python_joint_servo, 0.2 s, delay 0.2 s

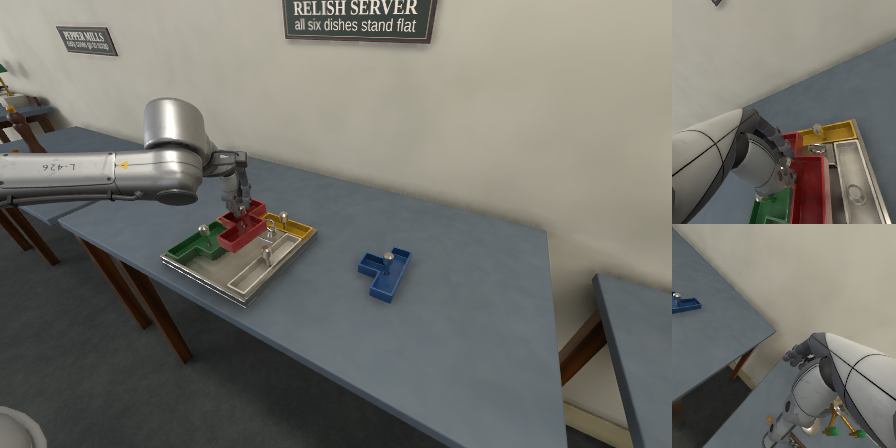R joints -1 94 50 116 -82 100 -151, 378 -416 298, 0 0 -100, 100 0 0, 104, tips 9 -10 133, 25 112 135, 7 113 135, -11 113 131. L joints 67 91 -62 133 61 -74 79, 585 360 137, 3 0 -100, -97 -23 -3, 14, tips 16 -34 134, 26 -63 135, 7 -65 135, -11 -59 131. Torso joints 608. Base. Head 15 36. Camera 138 22 472, 78 21 -59, 26 -97 0
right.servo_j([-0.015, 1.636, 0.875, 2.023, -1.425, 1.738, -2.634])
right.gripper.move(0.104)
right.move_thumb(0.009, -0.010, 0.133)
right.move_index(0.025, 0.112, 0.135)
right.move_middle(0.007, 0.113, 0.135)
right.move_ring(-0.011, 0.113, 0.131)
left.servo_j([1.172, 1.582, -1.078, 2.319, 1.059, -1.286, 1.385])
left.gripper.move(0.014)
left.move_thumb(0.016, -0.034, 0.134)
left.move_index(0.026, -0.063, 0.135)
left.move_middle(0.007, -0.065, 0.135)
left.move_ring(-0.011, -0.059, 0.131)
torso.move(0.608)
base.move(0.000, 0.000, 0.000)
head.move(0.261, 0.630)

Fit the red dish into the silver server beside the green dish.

right.servo_j([-0.015, 1.635, 0.876, 2.023, -1.425, 1.739, -2.634])
left.servo_j([1.125, 1.564, -1.142, 2.329, 0.950, -1.248, 1.440])
left.gripper.move(0.000)
left.move_thumb(0.017, -0.052, 0.128)
left.move_index(0.023, -0.052, 0.131)
left.move_middle(0.007, -0.058, 0.133)
